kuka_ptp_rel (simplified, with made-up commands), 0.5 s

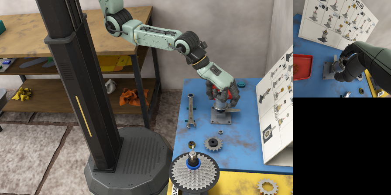R joints 32 4 90 2 -57 -4, 544 -258 908, 1 0 -100, 88 -48 1, 63, tips 19 15 149, 31 97 150, 8 97 150, -13 49 80. Torso joints 839. Base. Camera 491 -1179 1679, -20 76 -62, 98 14 -14

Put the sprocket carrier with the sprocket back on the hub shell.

PTP_REL {A1 0.01, A2 0.54, A3 10.48, A4 -0.22, A5 -11.01, A6 0.48}
GRIP(63.0)
